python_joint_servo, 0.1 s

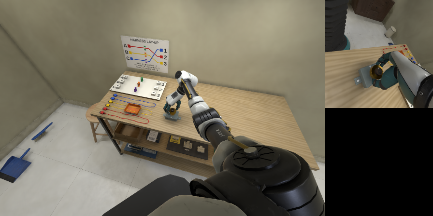R joints 39 29 54 59 -101 -94, 493 -385 68, 0 0 -100, 12 99 0, 47, tips 14 15 124, 24 77 125, 6 78 125, -10 43 56, -22 42 51. Torso joints 433. Base. Head -31 48. Camera 62 -45 713, 56 -34 -75, -52 -85 0
arm.servo_j([0.682, 0.503, 0.937, 1.030, -1.756, -1.645])
arm.gripper.move(0.047)
arm.move_thumb(0.014, 0.015, 0.124)
arm.move_index(0.024, 0.077, 0.125)
arm.move_middle(0.006, 0.078, 0.125)
arm.move_ring(-0.010, 0.043, 0.056)
arm.move_little(-0.022, 0.042, 0.051)
torso.move(0.433)
base.move(0.000, 0.000, 0.000)
head.move(-0.545, 0.845)

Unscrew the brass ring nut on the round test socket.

arm.servo_j([0.466, 0.575, 1.239, 1.123, -1.527, -1.204])
arm.gripper.move(0.052)
arm.move_thumb(0.014, 0.013, 0.124)
arm.move_index(0.024, 0.080, 0.125)
arm.move_middle(0.006, 0.080, 0.125)
arm.move_little(-0.021, 0.041, 0.052)
head.move(-0.544, 0.846)
